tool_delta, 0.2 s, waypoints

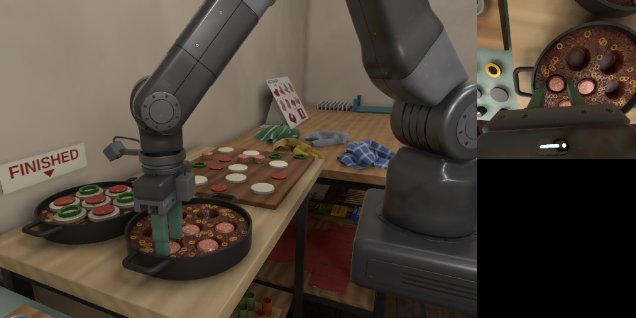R -116 277 469, 0 100 0, 22 0 98, 42. Base. Camera 320, 0 29 96, 100 1 0

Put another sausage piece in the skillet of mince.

R500500496 B500500500
